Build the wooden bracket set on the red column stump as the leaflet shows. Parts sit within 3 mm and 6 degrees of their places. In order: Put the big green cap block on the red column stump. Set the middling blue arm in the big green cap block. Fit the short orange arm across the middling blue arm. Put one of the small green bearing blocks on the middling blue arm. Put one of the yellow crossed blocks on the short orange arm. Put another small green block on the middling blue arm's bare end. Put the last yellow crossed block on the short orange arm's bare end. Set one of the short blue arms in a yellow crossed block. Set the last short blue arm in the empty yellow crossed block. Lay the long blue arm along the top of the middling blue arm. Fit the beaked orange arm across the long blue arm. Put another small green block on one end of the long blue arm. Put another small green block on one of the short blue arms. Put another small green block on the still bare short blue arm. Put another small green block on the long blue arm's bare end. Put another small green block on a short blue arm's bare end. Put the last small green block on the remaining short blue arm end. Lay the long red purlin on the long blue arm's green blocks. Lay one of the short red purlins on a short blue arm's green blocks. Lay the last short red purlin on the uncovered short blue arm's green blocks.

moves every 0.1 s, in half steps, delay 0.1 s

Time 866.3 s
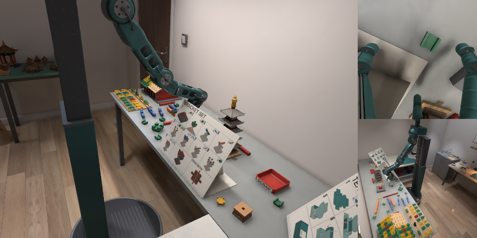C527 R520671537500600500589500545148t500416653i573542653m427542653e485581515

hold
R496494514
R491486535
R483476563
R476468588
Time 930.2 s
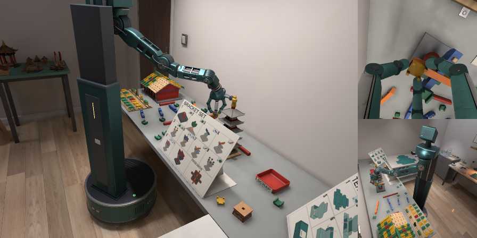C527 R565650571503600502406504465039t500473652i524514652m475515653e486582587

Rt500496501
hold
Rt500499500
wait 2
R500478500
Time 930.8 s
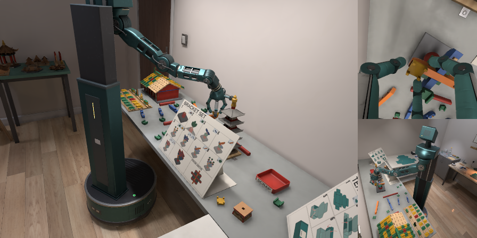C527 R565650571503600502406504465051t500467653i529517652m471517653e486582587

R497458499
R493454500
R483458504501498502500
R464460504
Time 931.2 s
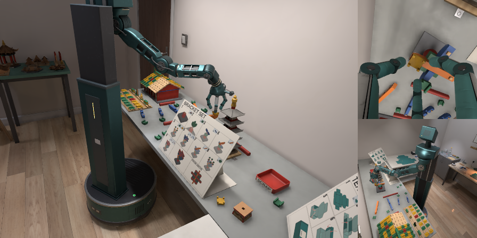C527 R565643571503600502406504465051t500467652i529517652m471517653e484584587

R440468507501498502500
R408482510498496501500
R386496513498494501500
R376508508499494503500
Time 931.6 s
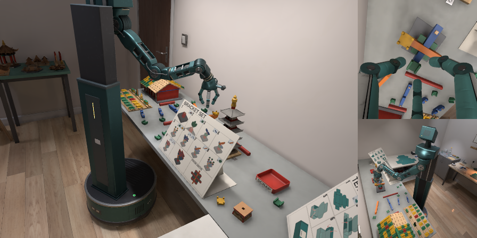C527 R549636573503600501407503462051t500467652i529517652m471517653e475596589

R377518500501494504500
R382532485501494504500
R387544472499496503500
R394556460499496503500
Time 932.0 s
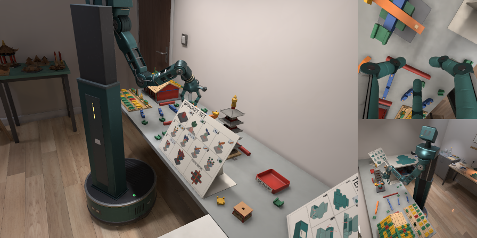C527 R523640572502600501409502458051t500467652i529517652m471517653e456610592

R403562452499494503500
R411566446499494503500
R416568443499496503500
R425562449499496503500
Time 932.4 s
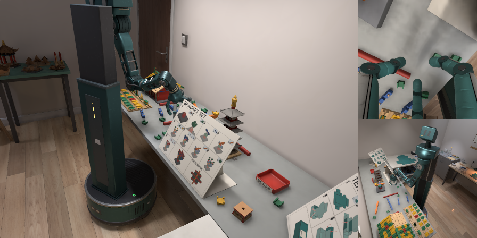C527 R502654561501600501411501455051t500467652i529517652m471517653e440617594

R439554459
R461546473498498501500
R482540488
R495524496
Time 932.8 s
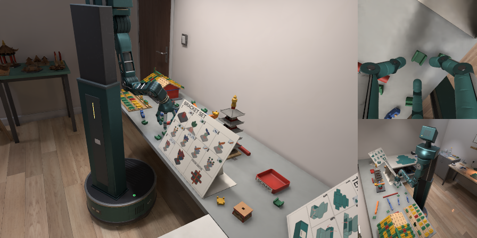C527 R490665553501600500412501453051t500467652i529517652m471517653e433618595

hold
hold
hold
R500512500
R500526500
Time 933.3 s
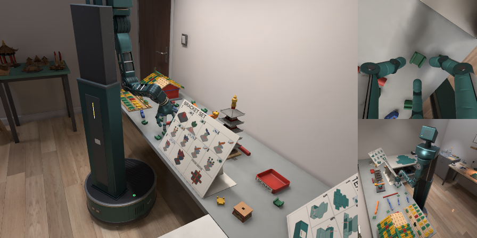C527 R490668553500600500412500453051t500467652i529517652m471517653e432618595

R500534500
R500536500
R499532498
R499526498
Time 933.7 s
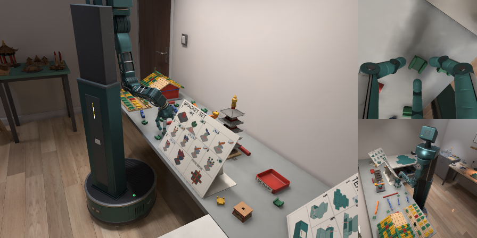C527 R490673553500600500412500453051t500467652i529517652m471517653e432618595

R500516500
hold
hold
hold
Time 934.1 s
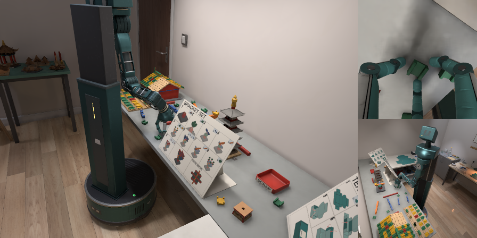C527 R490678553500600500412500453051t500467652i529517652m471517653e432618595

Rt500506500i495497500m505497500
Rt500511500i490494500m510494500
Rt500512500i490494500m511494500
Rt500503499i496498499m504498499
Rt500503498i495497497m505497497
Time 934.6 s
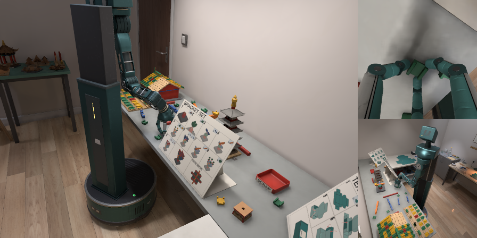C527 R490678553500600500412500453034t500476653i522513653m478513653e432618595

Ri495497497m505497497
Rt500505499i493496498m507496498
hold
hold
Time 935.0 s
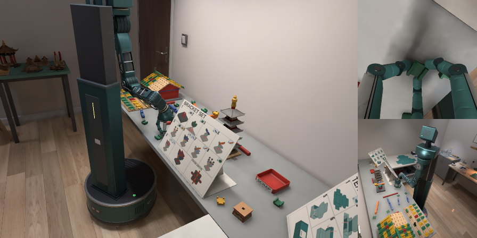C527 R490678553500600500412500453031t500478652i521512652m479512652e432618595

Rt500503499
hold
R500488500
R503470501
R511456505
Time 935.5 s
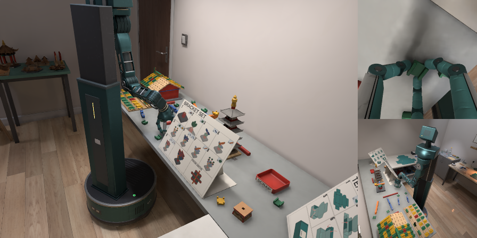C527 R490677553500600500412500453031t500478652i521512652m479512653e432618595

R525446512
R545438521501502502500
R567428532499504503500
R583422538498504501500
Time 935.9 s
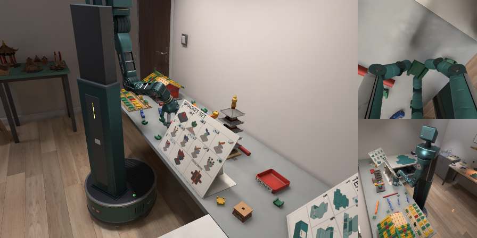C527 R497664556500600500411500454031t500478652i521512652m479512653e435618594

R589422539500504500500
R594426533500506500500
R602432523500506500500
R611446508500506500500
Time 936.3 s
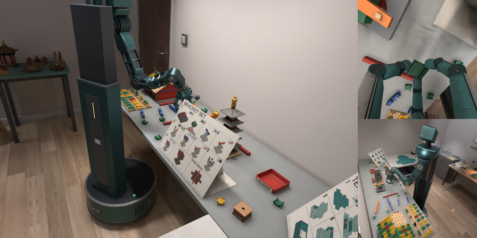C527 R518647564499600499409498458031t500478652i521512652m479512653e448613591

R617462492500506500500
R614476477
R607490465499504498500i493497497m507497497
R593500462499506498500i493497497m507497497
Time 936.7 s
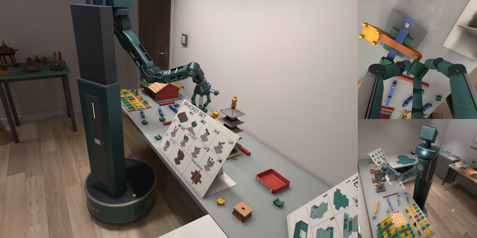C527 R543639561498600499408498461031t500478652i521512652m479512653e469600585

R575508469i493497497m507497497
R554518476499502498500i493498498m507498498
R527528487i493498498m507498498
R507528493i493498498m507498498
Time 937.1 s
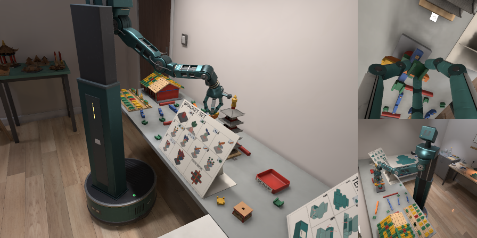C527 R557641556497600499407497464031t500478652i521512652m479512652e483582580

R499518496i493497497m507498497
Ri493497497m508498497
Ri493498497m508498497
R500500500i493498498m507498498
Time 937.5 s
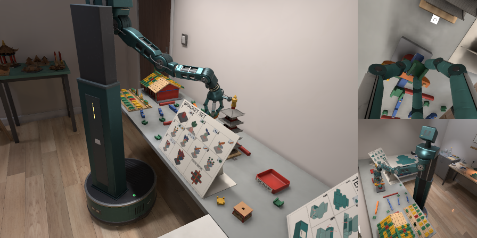C527 R558645555498600499407498464031t500478652i521512652m479512652e484580579

R500502500i493498498m507498498
R500506500i493498498m507498498
R500510500501500497500t500502499i493498497m508498497
R500510500i493498497m508498497
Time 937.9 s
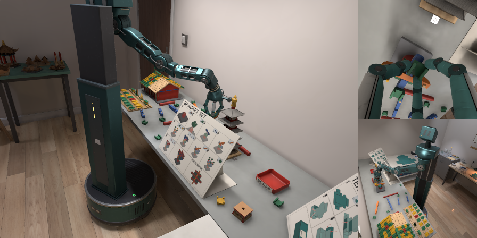C527 R558646555498600499407498464031t500478652i521512652m479512653e484580579

R500508500i493498497m508498497
R500506500i493498498m507498497
R500508500i493498498m507498497
R500508500i493498498m507498497
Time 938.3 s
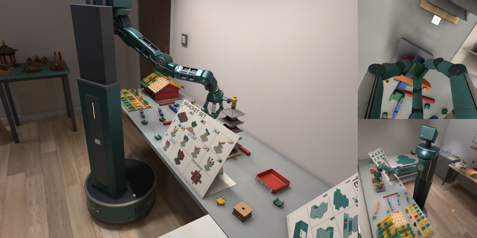C527 R558648555499600499407499464031t500478652i522512652m479512652e484580579

R500508500i493498498m507498498
R498508501i493498498m507498498
Ri493498498m507498498
R500502500i493498498m508498498
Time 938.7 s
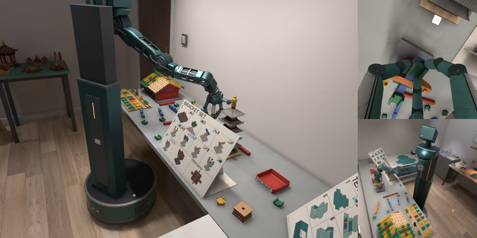C527 R558650555499600499407499464031t500478652i522512652m479512652e484580579

Ri492498498m507498498
Ri493498498m507498498
Ri494498498m506499498
Rt500501500i498499499m502500499
Rt500499500i501500500m499500500
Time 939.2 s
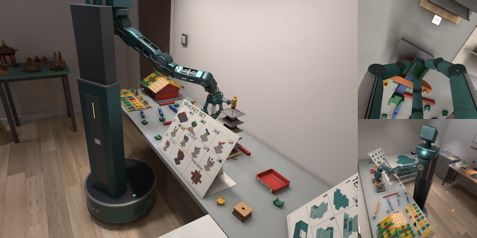C527 R558650555499600499407499464031t500478652i522512652m479512652e484579579

Rt500498500i501501500m499501500
Rt500498500i502501500m499501500
Rt500497500i502501500m498501500
Rt500494500i505503500m495503500
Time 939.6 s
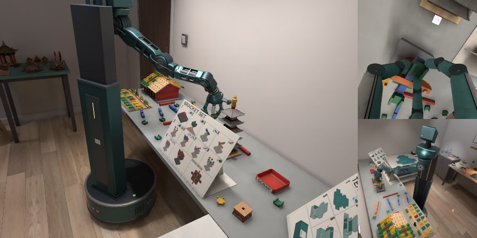C527 R558650555499600499407499464035t500476652i523513653m477513653e484579579

Rt500492500i506503500m494504500
Rt500493501
hold
hold
